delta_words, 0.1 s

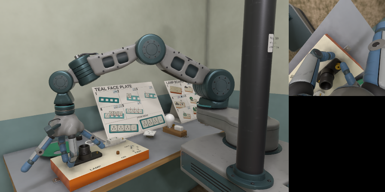R -258 306 620, -2 100 0, -65 -1 76, 27, tips 0 -20 157, 124 0 138, 0 27 160, -124 0 138. Base. Camera 374, 0 15 99, 100 2 0

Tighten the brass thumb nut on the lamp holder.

R right 7 down 1 away 33 cw 1 tipright 1 close 4t500499500i500500500m500495498r500500501 B500500501
